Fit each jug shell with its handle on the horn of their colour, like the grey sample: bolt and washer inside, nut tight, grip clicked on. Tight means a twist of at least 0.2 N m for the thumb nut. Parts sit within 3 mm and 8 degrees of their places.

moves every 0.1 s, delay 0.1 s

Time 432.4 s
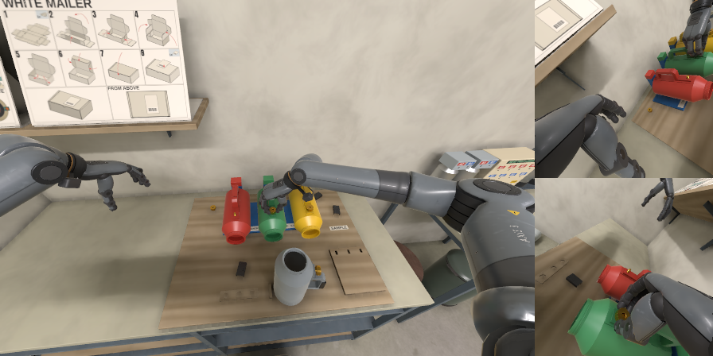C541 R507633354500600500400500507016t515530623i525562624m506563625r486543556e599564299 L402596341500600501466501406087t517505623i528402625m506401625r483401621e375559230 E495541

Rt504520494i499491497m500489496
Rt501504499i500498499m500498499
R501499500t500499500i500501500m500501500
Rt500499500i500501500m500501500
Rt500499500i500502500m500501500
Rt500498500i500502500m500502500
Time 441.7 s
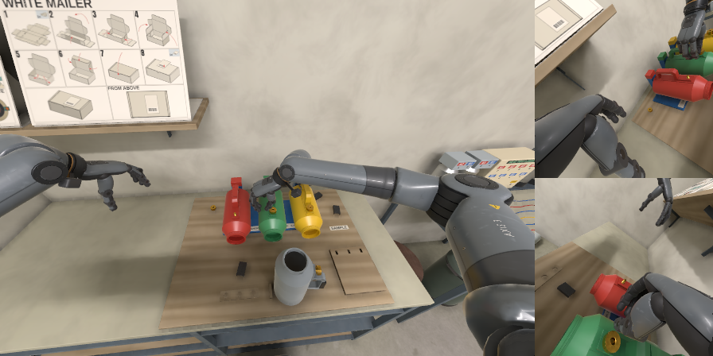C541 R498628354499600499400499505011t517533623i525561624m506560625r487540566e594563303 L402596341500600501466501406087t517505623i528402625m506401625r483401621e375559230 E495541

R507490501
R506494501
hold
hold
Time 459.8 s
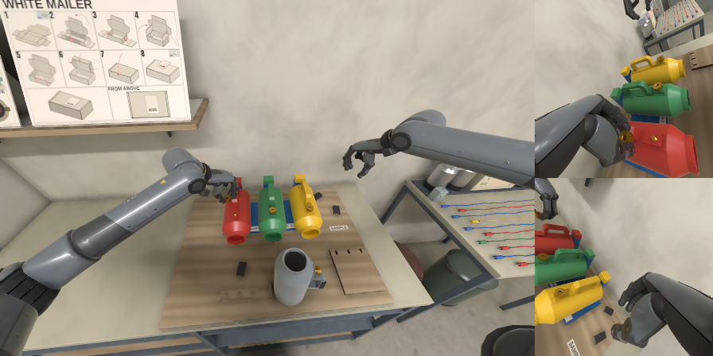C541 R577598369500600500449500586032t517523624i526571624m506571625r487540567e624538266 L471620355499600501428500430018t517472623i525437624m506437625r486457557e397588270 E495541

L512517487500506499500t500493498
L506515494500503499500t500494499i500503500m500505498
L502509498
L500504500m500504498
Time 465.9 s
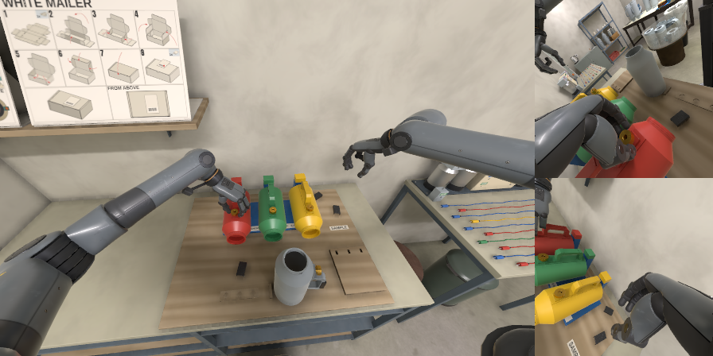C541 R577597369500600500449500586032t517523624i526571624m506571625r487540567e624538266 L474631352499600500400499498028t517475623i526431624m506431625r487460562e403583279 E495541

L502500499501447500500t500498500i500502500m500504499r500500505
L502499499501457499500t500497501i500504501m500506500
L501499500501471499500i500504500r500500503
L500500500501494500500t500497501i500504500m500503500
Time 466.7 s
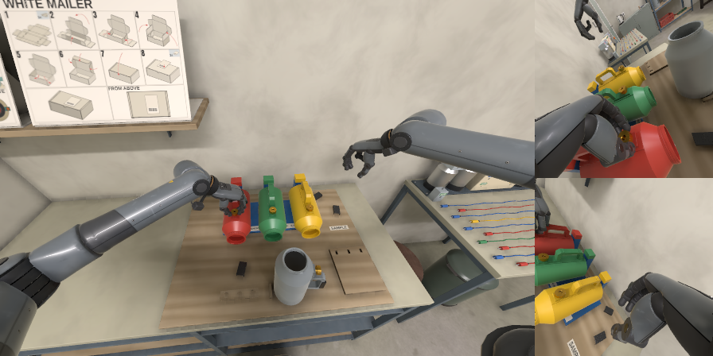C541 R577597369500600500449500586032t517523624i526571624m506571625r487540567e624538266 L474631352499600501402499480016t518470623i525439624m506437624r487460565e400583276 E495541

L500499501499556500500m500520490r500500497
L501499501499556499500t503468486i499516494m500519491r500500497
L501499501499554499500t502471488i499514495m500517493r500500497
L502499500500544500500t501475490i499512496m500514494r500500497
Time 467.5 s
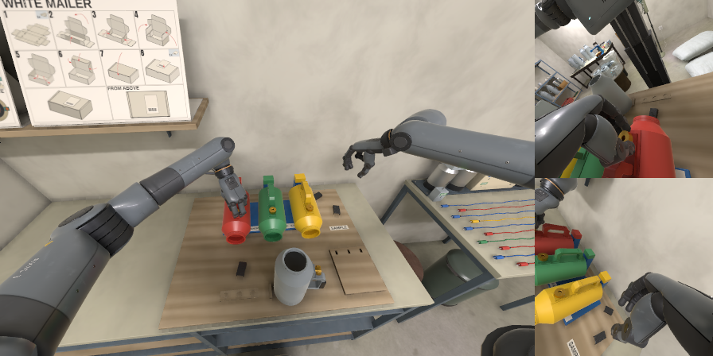C541 R577597369500600500449500586032t517523624i526571624m506571625r487540567e624538266 L474630352500600501437499578017t518471623i525439624m506436625r487459558e423577295 E495541

Lt499493498i500503499m500506497r500499499
Lt499491498i500504499m500508497
L500500500m500507497
Lt500496499i500501499m500502499
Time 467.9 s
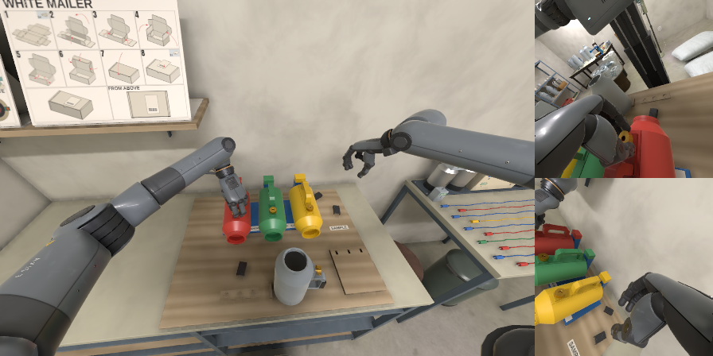C541 R577597369500600500449500586032t517523624i526571624m506571625r487540567e624538266 L474630352500600500438500578018t517472623i525439624m506437625r487458557e423577295 E495541

L499501499500496500500t501500500i500499500m500499500r500501500
L499501499500478500500t500501500i500498500m500498500
L499501499500458500500t500502500i500498500m500498500
L498501499500448500500t500502500i500498500m500498500e456511469
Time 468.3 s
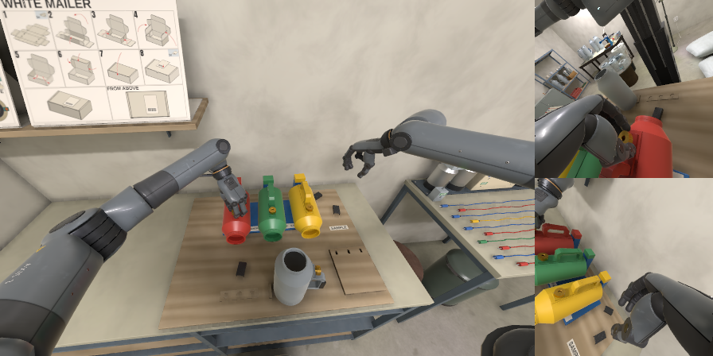C541 R577598369500600500449500586032t517523624i526571624m506571625r487540567e624538266 L474631352499600500416499555022t517474624i525436624m506435625r487459557e415580290 E495541

L499500499501446500500t500503500i500497500m500497500
L500500499501446500500t500502500
L500500500500446500500t499496500i500498501m500504500r500501510
L501500500500447499500t499494500i500498501
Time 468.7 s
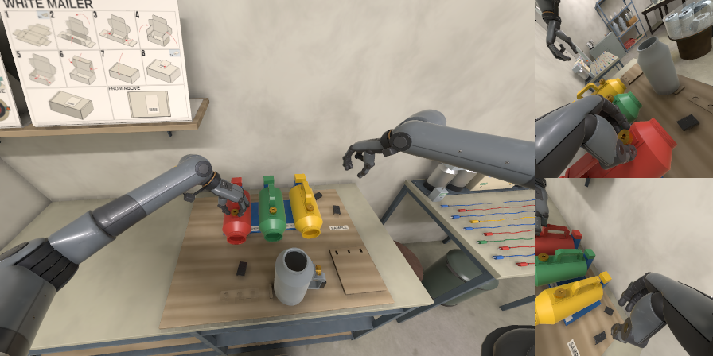C541 R577597369500600500449500586032t517523624i526571624m506571625r487540567e624538266 L474631352499600500403499478026t517475624i525433624m506433625r487460559e399583276 E495541

L501500499501451499500
L501500499501477499500t501494498i500504499m500504498
L500500500501508500500t503476491i499513496m500513494r500499498
L499501501500532501500t506462482i498521493m500520490r500500497
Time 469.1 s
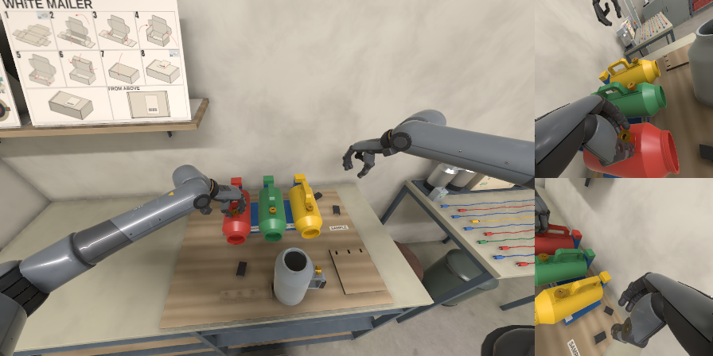C541 R577597369500600500449500586032t517523624i526571624m506571625r487540567e624538266 L474631352500600500415500447018t517470623i525435624m506436625r487460566e396584271 E495541

L500500501500546500500t506460480i498521492m500522489r500500497
L500499501500552499500t505461480i498522492m500522489r500500497
L500499500500554500500t505463481i498520492m500521489r500500497
L501499500500555500500t504465483i499518493m500519490r500500497
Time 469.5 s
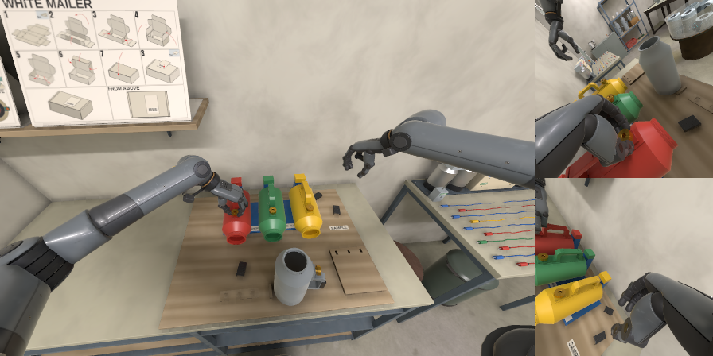C541 R577597369500600500449500586032t517523624i526571624m506571625r487540567e624538266 L474631352500600501401500516015t517468623i525436624m506437624r487460562e405580282 E495541

L501499500500555500500t503473489i499514495m500514493
L501499500499546500500t501488497i500506499m500506498r500499500
L501499500499533501500t500501500i500499500m500500501r500500502
L501499499500511501500m500499500
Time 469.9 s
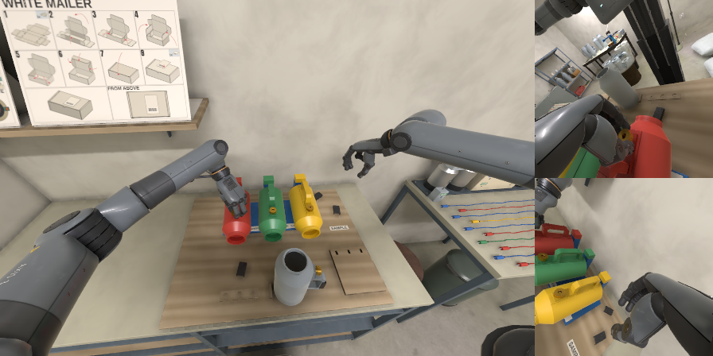C541 R577598369500600500449500586032t517523624i526571624m506571625r487540567e624538266 L474631352501600500432500573018t517470623i525435625m506436625r487459561e420577293 E495541

L500500499500488501500t500501499i500498499m500498499
L498500499500467501500t500501499i500498500m500498499
L498501499500453501500t500502499i500496500m500497499e459509472
L499500499500446500500m500497500
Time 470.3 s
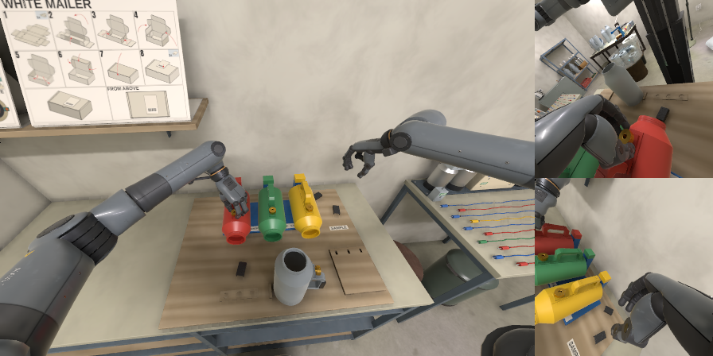C541 R577598369500600500449500586032t517523624i526571624m506571625r487540567e624538266 L474631352499600500409499541023t517473622i525432624m506434624r487460562e411579287 E495541

L500500499501445500500t500501500i500499500
L500500499501446500500i500501500r500500501
L500500499501447500500t500503501i500499500m500500501r500500504
L501500499501455499500t500498501i500503500m500504500r500500504e484510475
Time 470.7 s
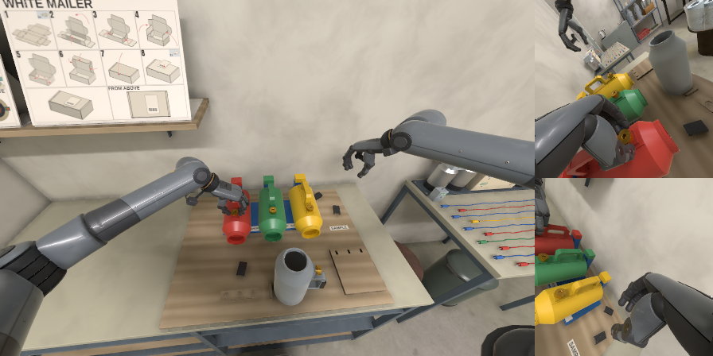C541 R577597369500600500449500586032t517523624i526571624m506571625r487540567e624538266 L473631352499600500407499463027t517475622i526431624m506432624r487460564e397582274 E495541

L502500499501467499500m500505500
L501500500500487499500m500505500
L500500500500510500500t500497501i500503501m500500499
L499501501500530501500t500501500i500503500m500499499
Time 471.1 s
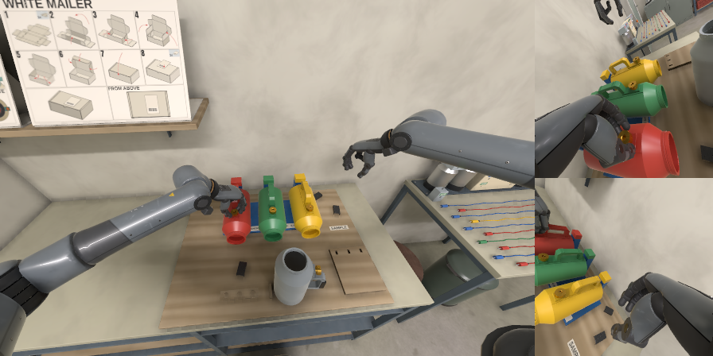C541 R577597369500600500449500586032t517523624i526571624m506571625r487540567e624538266 L474631352500600500417500445022t517473624i525434624m506435625r487460566e395584271 E495541

L498501501500544500500t500498499i500500499m500503499
L500499500500551499500t502478493i499509497m500513496r500500498
L500499500500554499500t505461482i499518493m500521491r500500497
L501499500499555500500t507452472i498525489m500525486
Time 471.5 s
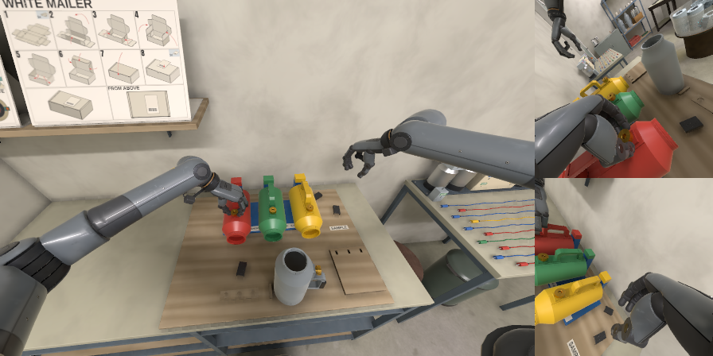C541 R577597369500600500449500586032t517523624i526571624m506571625r487540567e624538266 L474631352500600501401500512016t518469623i525436624m506437624r487460565e404580282 E495541

L501498500499555500500t506457476i498523491m500523488r500500497
L501498500500548500500t502478492i499511496m500512495r500500499
L501498499500536500500t500501500i500499500m500501500r500500502
L501498499500516501500t500502500m500499500r500500502
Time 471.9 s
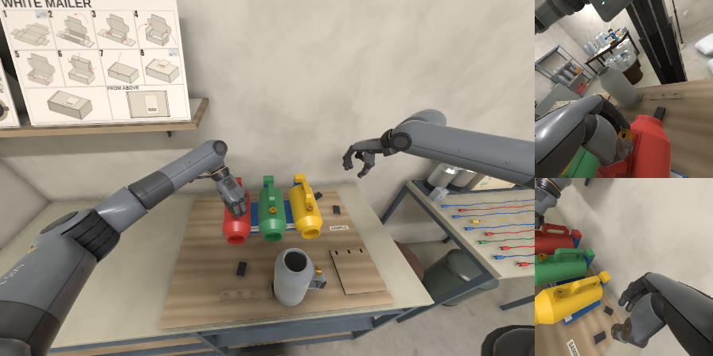C541 R577598369500600500449500586032t517523624i526571624m506571625r487540567e624538266 L474631352501600501431500572017t518470623i525435624m506437625r487460563e420577293 E495541

L500499499500493501500t500502500i500498500m500498500
L500499499500471501500t500501500i500498500m500498499
L499500499500455500500e461508475
L499500499500447500500m500499500
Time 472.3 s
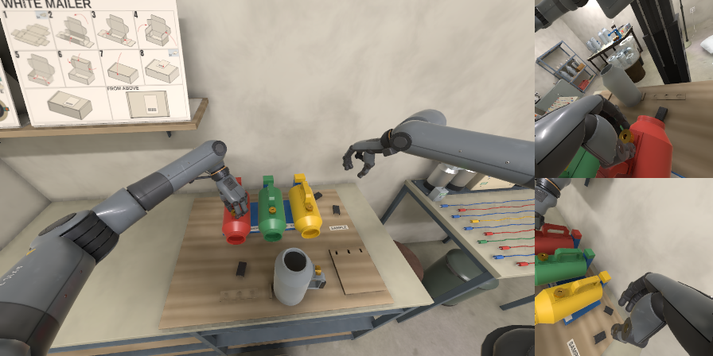C541 R577597369500600500449500586032t517523624i526571624m506571625r487540567e624538266 L474631352500600501411499545023t517473623i525433624m506435624r487460564e412579288 E495541

L499501498500445500500i500501500
L500500498501445500500
L501500499501446500500
L501500499501453499500t499497500i500503500r500500502e483511474
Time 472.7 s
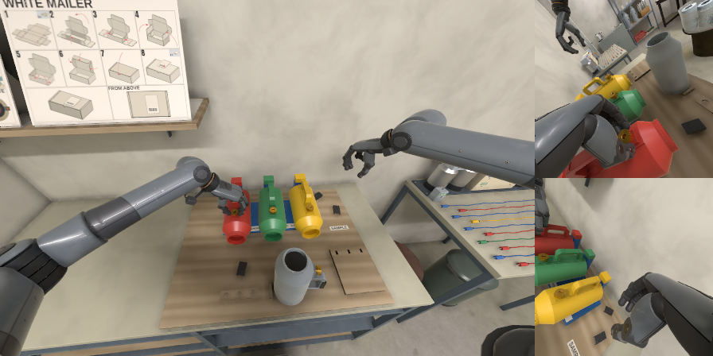C541 R577597369500600500449500586032t517523624i526571624m506571625r487540567e624538266 L474631352499600500406499467022t518473623i525434624m506434624r487460564e397581275 E495541

L501500500501464499500
Lt499501500i500503500
L500500500500506499500t501492498m500505498
L499501500500527500500t504471489i499512496m500515494r500500498
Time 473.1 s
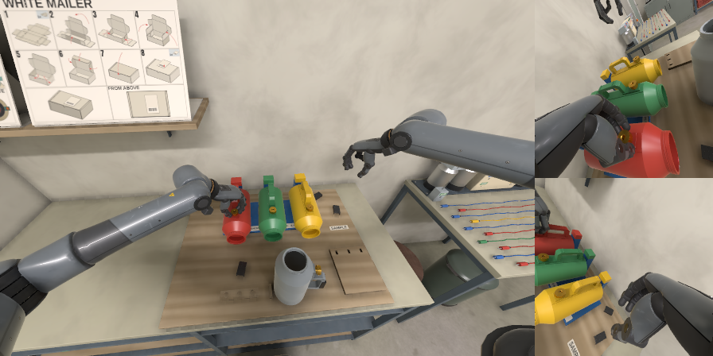C541 R577597369500600500449500586032t517523624i526571624m506571625r487540567e624538266 L474631352500600500418500443020t517472623i525436624m506434624r487460566e395583271 E495541

L499500501500541501500t507456477i498521491m500521489r500500497
L500500501500550500500t507453471i498525488m500524487
L501499501500554499500t506455473i498525489m500525487r500500497
L501499501499556499500t505458475i498523490r500500497
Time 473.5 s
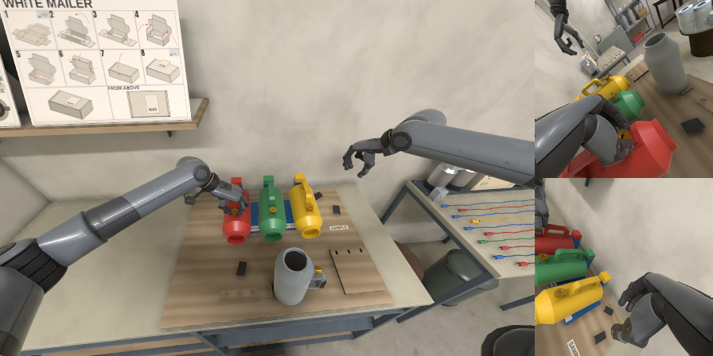C541 R577597369500600500449500586032t517523624i526571624m506571625r487540567e624538266 L473631352500600501400500508014t518467622i525438623m506435624r487460563e403580281 E495541

L501499501499556500500t505461479i498521492m500524489
L502499500500550500500t504465482i499517493m500520491r500500497
L502499500500539500500t504470487i499514495m500517493
L501499499500525500500t503476491i499511496m500515494r500499497
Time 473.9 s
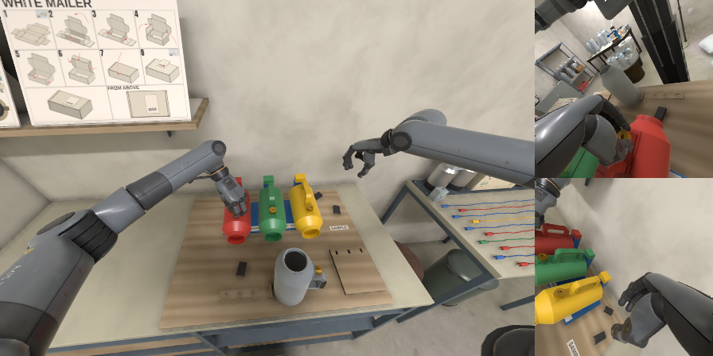C541 R577597369500600500449500586032t517523624i526571624m506571625r487540567e624538266 L473631352501600501430500571015t517467622i525438624m506434625r487460560e419576293 E495541

L501499499500512501500t502481493i499508497m500512495
Lt501484495i500507498m500510496r500499498
Lt501485495i500506498r500499499
Lt501480494i499508498m500512495r500499499
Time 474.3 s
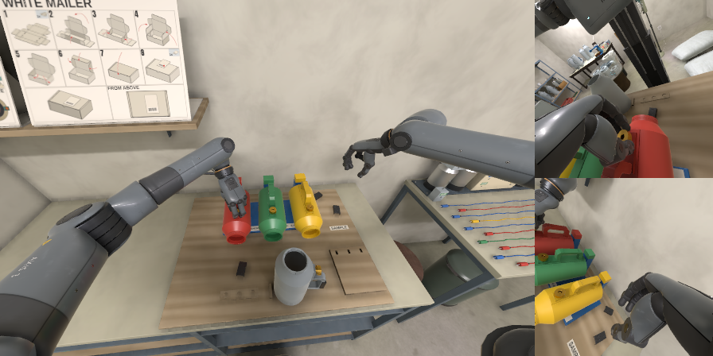C541 R577597369500600500449500586032t517523624i526571624m506571625r487540567e624538266 L474631352500600501437499578016t518469623i525437624m506435625r487458557e422576295 E495541

Lt502477492i499510497m500514494r500499499
Lt502472489i499512496m500516493
L501499499t502474489
Lt502475490i499511496m500515493
Lt502476491
hold
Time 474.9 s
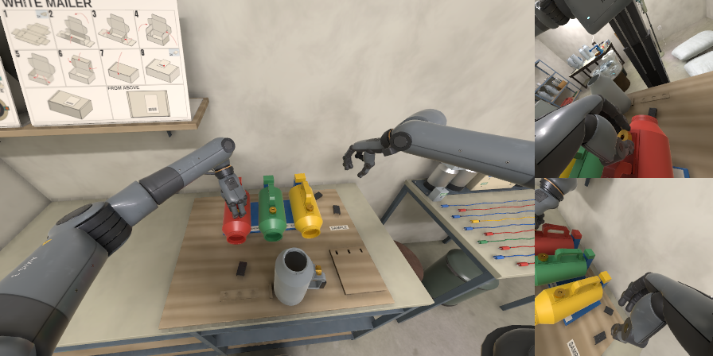C541 R577597369500600500449500586032t517523624i526571624m506571625r487540567e624538266 L474631352499600501437499578016t517468623i525438624m506435625r486457556e422576295 E495541

L501499499t501478492i499509497m500514494
Lt501482494i499507498m500511496
Lt500493498i500503499m500504498
Lt500501500i500499500m500499500
Lt500501500i500499500
Lt500501500i500498500m500498500
Lt500501500i500498500m500498500
Lt500502500i500497500m500497500
L500501500i500499500m500499500
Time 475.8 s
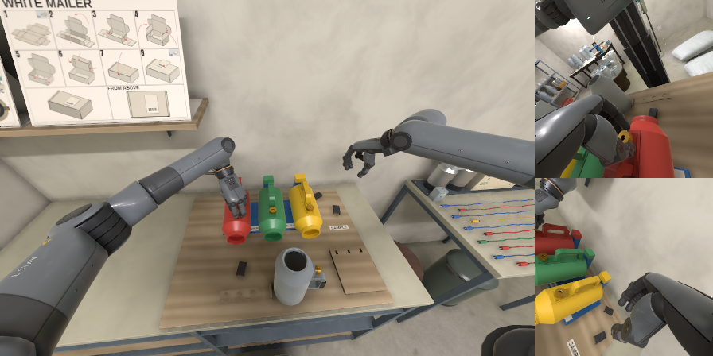C541 R577597369500600500449500586032t517523624i526571624m506571625r487540567e624538266 L474631352500600501437499578023t518472623i525434624m506432625r486457556e422576295 E495541

hold
hold
L500500500500498500500
L500500500500480500500t500500499
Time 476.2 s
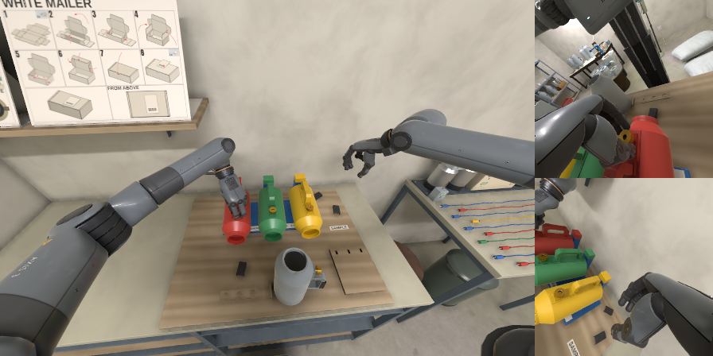C541 R577597369500600500449500586032t517523624i526571624m506571625r487540567e624538266 L474631352500600501436499577025t518474623i525434624m506431625r486457556e422576295 E495541

L500500499500459500500t500499499e464508479
L499499499500448500500
R498499499 L498499498500446499500
L499499498501446499500
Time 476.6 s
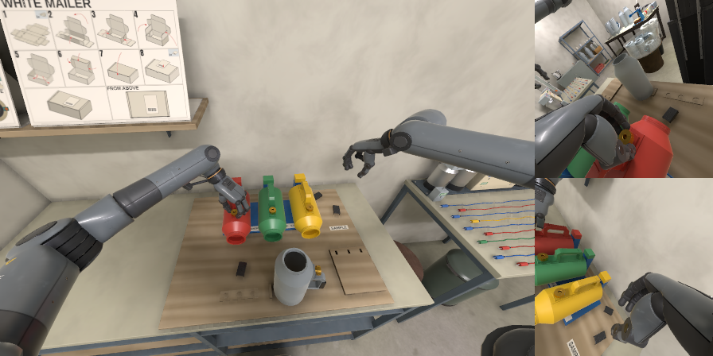C541 R577597369500600500449500586032t517523624i526571624m506571625r487540567e624538266 L474631352499600500402499520024t518474623i525434624m506431625r486457556e406580284 E495541

L501500499501446500500t499500501i500500501m500503500r500502510
L502500500501447500500t499498501i500498501m500506500e476508470
L502500500501450499500e487518472
L502499500501474498500t500496501i500499500r500500503
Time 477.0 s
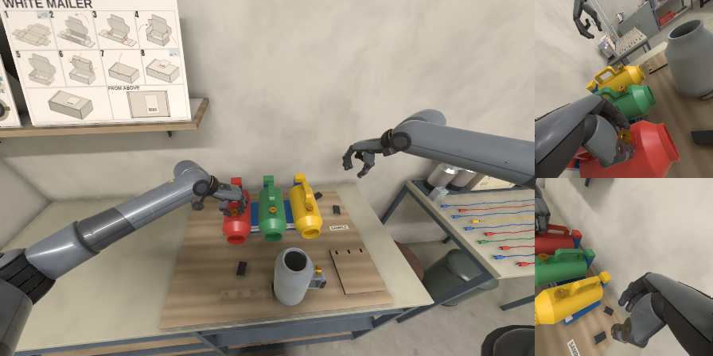C541 R577597369500600500449500586032t517523624i526571624m506571625r487540567e624538266 L473631352499600500416499446022t517473624i525433625m506435625r487459566e396584271 E495541

L501499499501505499500t501486496i499509498m500507497
L499500500500530500500t504467486i498519494m500516492r500500497
L500500501499544500500t506459478i498523491m500522488
L501499501500551500500t504467485i499517494m500518491
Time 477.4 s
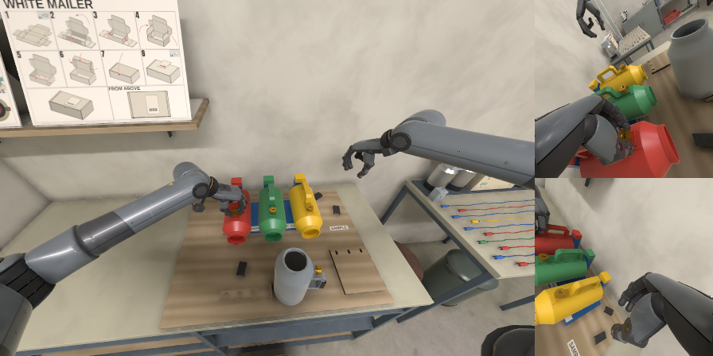C541 R577598369500600500449500586032t517523624i526571624m506571625r487540567e624538266 L474631352500600500403500475016t517468623i525436624m506436625r487459564e399582275 E495541

R501500500 L501499501500554500500t503471487i499516494m500517492r500500497
L501499500500555500500t503474489i499515495m500515493
L501499500500555500500t502479492i499512496m500512495r500500498
L501499500499547500500t501490497i500505499m500505498r500500501e539485529
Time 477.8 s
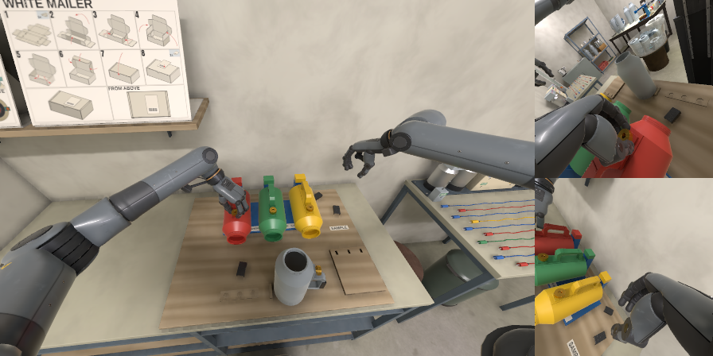C541 R577598369500600500449500586032t517523624i526571624m506571625r487540567e624538266 L474631352500600501415499552016t517469623i525436624m506436625r487459561e414579289 E495541

L501498500499535500500t500499500i500499500m500499500
L501498499500513500500t500501500
L500499499500490501500i500498500m500498500
L499501499500469501500t500501500i500498500m500498500
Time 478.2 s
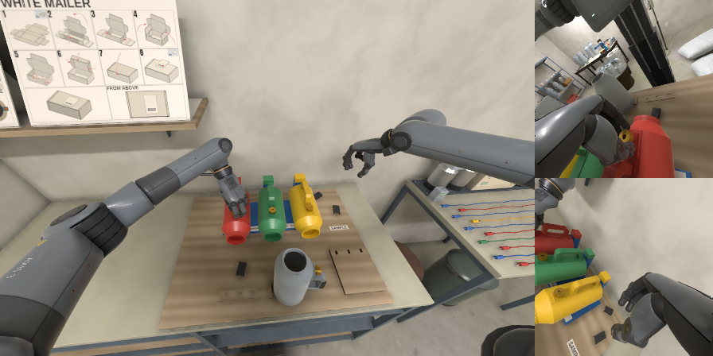C541 R577597369500600500449500586032t517523624i526571624m506571625r487540567e624538266 L474631352500600500428500569021t517472623i525434624m506435625r487459562e418576293 E495541

L499501499500454501500t500502500i500496500m500496500
L499500499500447500500m500497500e456507467
L499500498500445500500t500502499i500499500
L500500498501446500500t500501499i500501500
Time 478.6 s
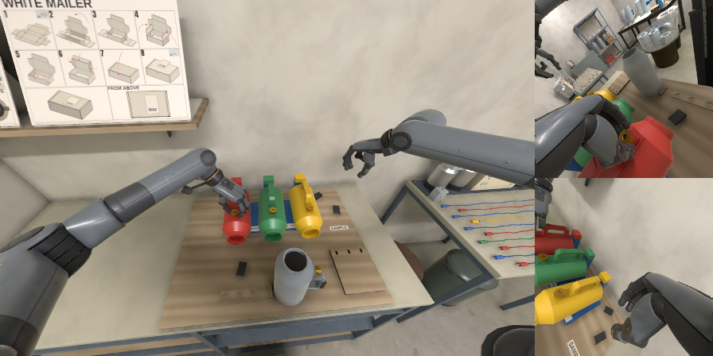C541 R577597369500600500449500586032t517523624i526571624m506571625r487540567e624538266 L474631352499600500400499504026t517474623i526431625m506431625r487459562e403579281 E495541

L501501499501447500500t500501500i500500501m500501500r500500504e474510468
L502499499501454499500t500497501i500505500m500506500e486517473
L501499500501465499500t500498501
L500499501501485499500t500496501i499506500m500505500
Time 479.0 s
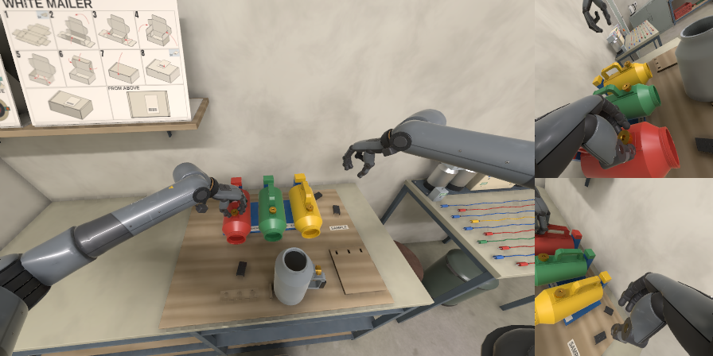C541 R577597369500600500449500586032t517523624i526571624m506571625r487540567e624538266 L474631352500600500419500441022t517473624i525435625m506435625r487459566e395584270 E495541

L500501500500508500500t500498500i500501500m500502499
L499502500500528501500t501481494i499509497m500510496r500500499
L499502500500543501500t503467486i499516494m500516492r500500497
L500500501500551500500t502474490i499512495m500514494
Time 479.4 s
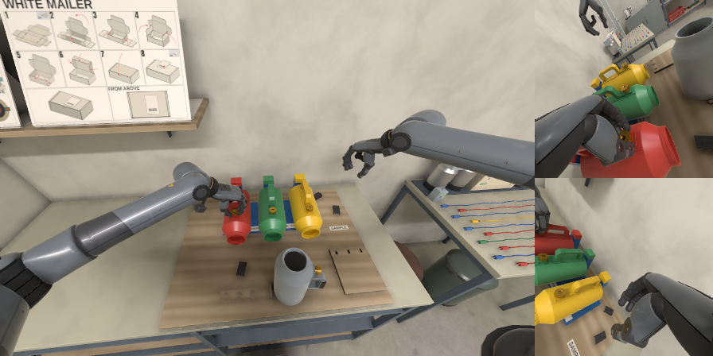C541 R577598369500600500449500586032t517523624i526571624m506571625r487540567e624538266 L474631352499600501404499471016t518469623i525438624m506436625r487459565e397581275 E495541

L500499501499554499500t502474490i499514495m500516493r500500497
L500499501499555499500t502473489i499514495m500517493r500500497
L501499501500555500500
L502499500500549500500t501486496i499507498m500509497r500500499
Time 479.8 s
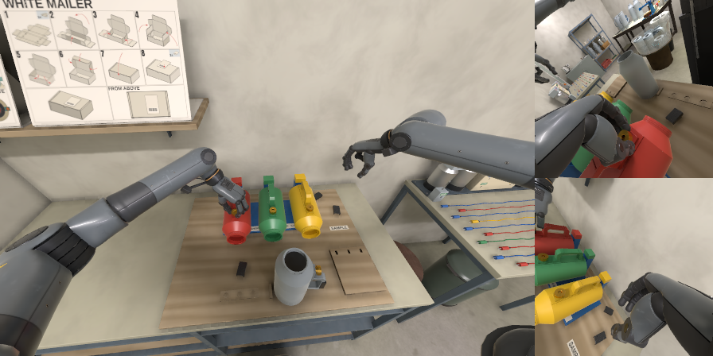C541 R577598369500600500449500586032t517523624i526571624m506571625r487540567e624538266 L474631352500600501413500549016t518469623i525438624m506436625r487459561e412578289 E495541

L501499500499538500500t500500499i500499500m500500499r500500502
Lt500501500m500499500
L501500499500495501500t500501500i500498500m500498500
L500500499500473501500t499501500i500498500m500498500
